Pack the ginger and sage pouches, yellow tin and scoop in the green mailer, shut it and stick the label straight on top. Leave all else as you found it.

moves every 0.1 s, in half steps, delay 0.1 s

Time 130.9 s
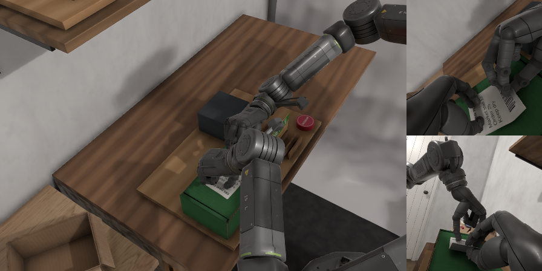C545 R505675410473563427436432465002t514539624i524553625m506558623r490543556l478541551e596632489 L493678395500600501581501441021t515470623i523434625m506432625r490459563l478461557e513642302

Rt501488500r500497504l500499503 Lt500505501r500500501
Rt502489500i500508500m500505501r500499503l501497504
R504500501t502492500m500500501r500499506l501498505
Rt503494500r500499505l501500503
R507498504t503496501r500499505l501500503
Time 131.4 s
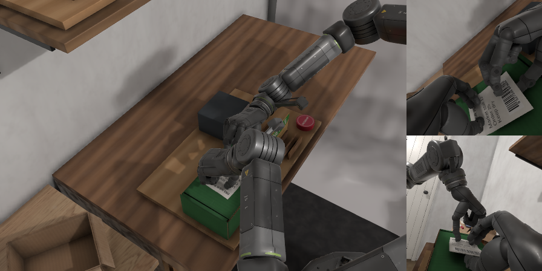C545 R505675410473563427436432464023t514527624i524564625m506565625r490541562l478539556e596632489 L493678395500600501580501441022t516470623i523435625m506432625r490459564l479461558e513642302

R507498507t503498501r500500502
R509498508r500500501l500500502
R510498510t502500500r500500501
R511498511t499503500l500500501
R513498515t498504500 Ll500500501
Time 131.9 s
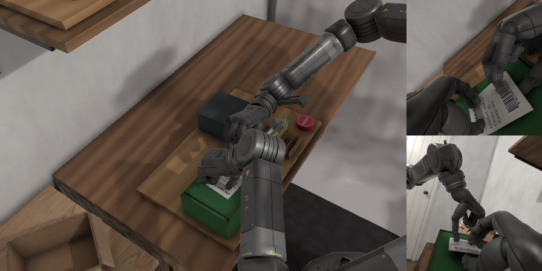C545 R506674412473563427436432465024t517525624i524564625m506564625r490540566l478539559e597632490 L494678395499600501580501441025t515473624i523435625m506433625r490459564l479461558e514643302

R517498520
R521498527
R526498534
R533494541
R537492548
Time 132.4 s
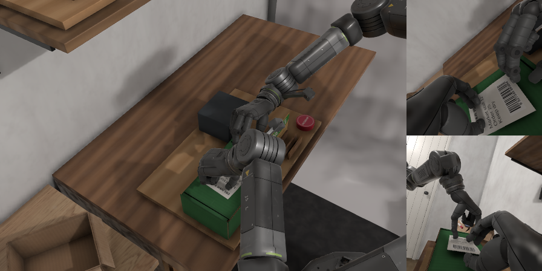C545 R511673418473563428436432465021t515529624i524564625m506564625r490540566l478539559e601630493 L494678395499600501580501441025t515473624i523435625m506433625r490459564l479461559e514643302

R543488553
R546482556
R543474556 L504504496
R537470548 L504480496
R527470535 L513464510t500502501i501497501m500499501r500500502l500500501
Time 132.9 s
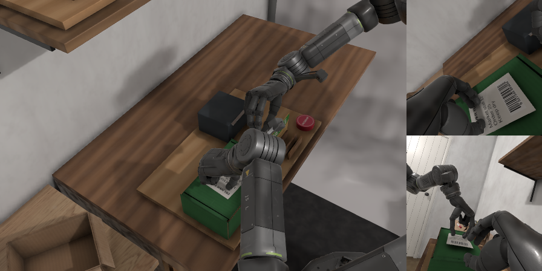C545 R520668431472563428436432465021t515529624i524564625m506564625r490540566l478539559e613624499 L494678395500600501581501441027t515474624i523433625m506432625r490459564l479461559e514642302

R520474522 L530462538m500499500
R514482514 L540484551i500499500
L532512539
L514530517e503508506
L506536503
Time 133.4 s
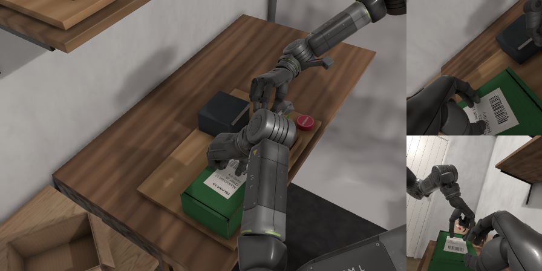C545 R524663435473563427436432465021t515529624i524564625m506564625r490540566l478539559e619619501 L499675402500600500581500441030t515476625i524431626m506431625r490459566l479461560e512643311

L501530499
L503518500r500501500
L503500500
L503480500
L510464510
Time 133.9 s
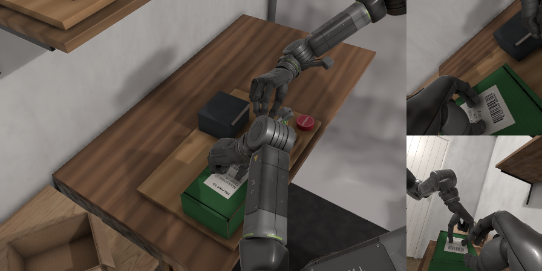C545 R524663435473563427436432464021t515529624i524564625m506564625r490540566l478539559e619619501 L499678402500600500581500441030t515476625i523431625m506431625r490460566l479461560e513644310

L526464534
L536488543
L529514534
L514530514
L506536503
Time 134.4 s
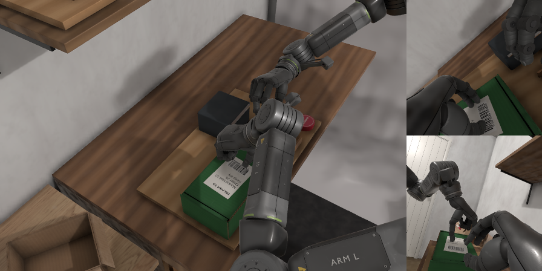C545 R524663435473563427436432465021t515529624i524564625m506564625r490540566l478539559e619619501 L504675409500600500581500441030t515476625i523431626m506431625r490460566l479461560e512644318

L503530500
L503520500
L504500501
L504480501
L497454494e484470493
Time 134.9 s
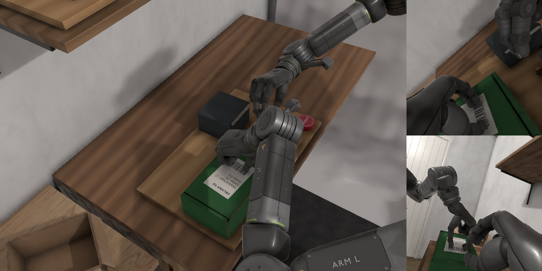C545 R524663435473563427436432464021t515529624i524564625m506564625r490540566l478539559e618619501 L504678409500600500581500441030t515476625i523431625m506431625r490460566l479461560e513646318

L486428478
L470420456
L458422440
L456436437
L463450447
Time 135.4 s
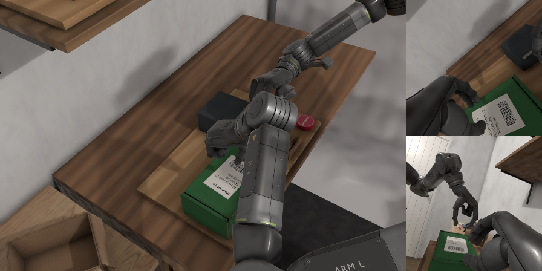C545 R524663435473563427436432465021t515529624i524564625m506564625r490540566l478539559e618619501 L497661400500600500581500441030t515476625i523431626m506431625r490460566l479461560e509637312

L478468465
L490484485
hold
hold
hold
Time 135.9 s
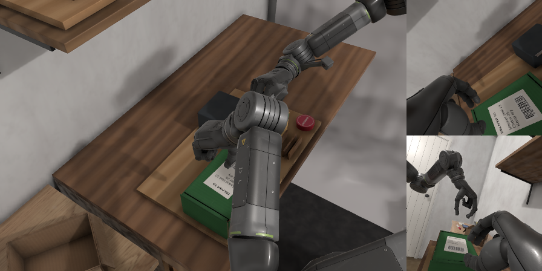C545 R524663435473563427436432465021t515529624i524564625m506564625r490540566l478539559e619619501 L493655393500600500581500441030t515476625i523431626m506431625r490460566l479461560e509633305

hold
hold
hold
hold
hold
